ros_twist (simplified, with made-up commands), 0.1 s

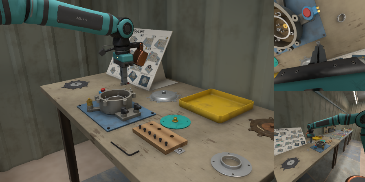R 813 -14 78, 0 0 -100, 28 96 0, 3. Base. Camera 194 -791 383, 62 70 -34, 74 -68 -5

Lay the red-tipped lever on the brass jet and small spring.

twist: {linear: {x: -0.083, y: -0.068, z: 0.036}, angular: {x: 0.01, y: 0.08, z: 1.35}}
gripper: {position: 0.004}
cmd_vel: {linear: {x: 0.000, y: 0.000}, angular: {z: 0.00}}
